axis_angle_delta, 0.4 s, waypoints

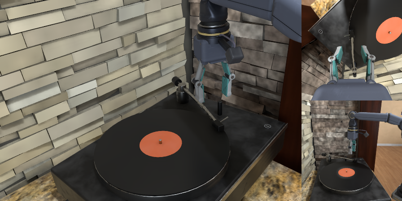R 452 198 228, 0 0 -100, -43 90 0, 54. Camera -136 204 535, 86 21 -47, 18 -98 -11

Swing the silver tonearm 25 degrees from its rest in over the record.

position: -2.6 -1.5 2.7; rotation: -0.98 0.22 -0.02 0.4; gripper: 9.6
